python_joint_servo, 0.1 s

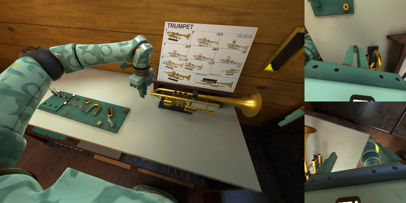R joints 90 79 -66 125 -130 133 -122, 361 -360 240, -1 0 -100, -87 -50 1, 110. L joints 97 35 -90 96 -126 111 -85, 500 162 161, -2 2 -100, 94 -33 -2, 12. Torso joints 331. Base. Head 15 48. Camera 145 20 525, 65 17 -74, 26 -97 0
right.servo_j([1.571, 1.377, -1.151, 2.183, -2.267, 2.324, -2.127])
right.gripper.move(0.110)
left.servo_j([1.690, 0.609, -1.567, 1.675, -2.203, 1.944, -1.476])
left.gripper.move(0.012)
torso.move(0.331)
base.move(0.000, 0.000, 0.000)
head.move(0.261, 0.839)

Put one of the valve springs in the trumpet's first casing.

right.servo_j([1.570, 1.378, -1.150, 2.183, -2.265, 2.322, -2.126])
left.servo_j([1.722, 0.426, -1.564, 1.510, -2.187, 1.959, -1.466])
left.gripper.move(0.008)
head.move(0.258, 0.839)
